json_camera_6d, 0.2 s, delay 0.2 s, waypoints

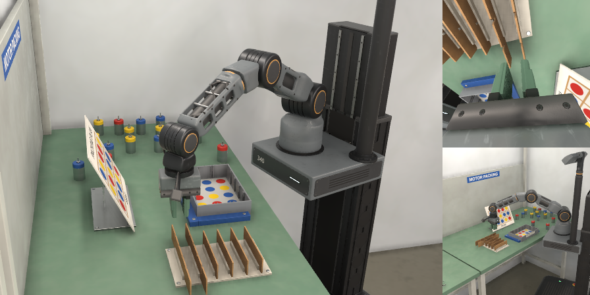R -103 153 1310, -3 92 40, -98 6 -19, 18. Base. Camera 770, 3 -92 -40
{"arm": {"position": [-0.103, 0.153, 1.310], "rotation": [0.195, 0.399, -0.896, -0.980, 0.055, -0.189], "gripper": 0.018}, "base": [0.000, 0.000, 0.000]}

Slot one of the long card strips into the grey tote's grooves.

{"arm": {"position": [-0.103, 0.176, 1.286], "rotation": [0.254, 0.395, -0.883, -0.967, 0.079, -0.243], "gripper": 0.018}, "base": [0.000, 0.000, 0.000]}
